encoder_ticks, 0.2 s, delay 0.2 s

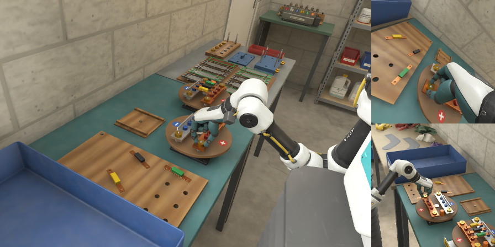R joints -6 15 135 3 -92 19, 375 -287 84, 2 0 -100, 98 -20 2, 8, tips 14 30 124, 18 62 126, 7 45 63, -10 43 56, -22 42 51. Torso joints 396. Base. Camera 279 385 598, 18 -81 -56, -95 -30 12
1985,2214,3585,2085,1006,2266,8,14,30,124,18,62,126,7,45,63,-10,43,56,-22,42,51,396,0,0,2048

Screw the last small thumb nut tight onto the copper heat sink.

1991,2207,3589,2078,995,2266,0,14,29,124,18,63,126,7,45,63,-11,43,56,-22,42,51,396,0,0,2048
